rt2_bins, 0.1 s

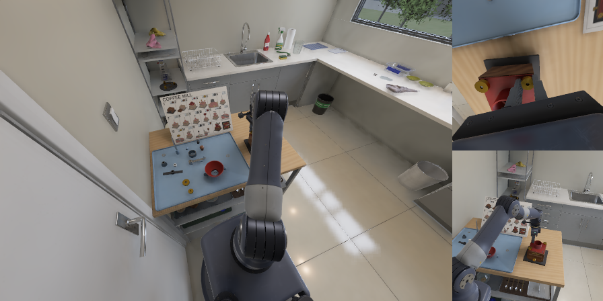R 593 -288 104, -1 0 -100, 100 6 -1, 23. Base. Camera 13 123 748, 60 -24 -76, -38 -93 0

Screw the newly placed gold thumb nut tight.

0 128 128 128 128 129 86 224 128 128 128
